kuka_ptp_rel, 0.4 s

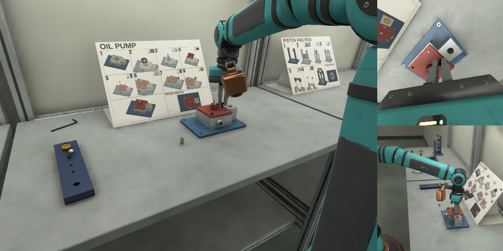R joints 38 2 104 0 75 -167, 540 -369 86, 0 0 -100, -77 -64 0, 9. Camera 120 297 375, 59 -67 -45, -74 -67 3

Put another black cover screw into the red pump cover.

PTP_REL {A1 0.01, A2 0.13, A3 0.64, A4 0.00, A5 -0.77, A6 -0.01}
GRIP(0.0)
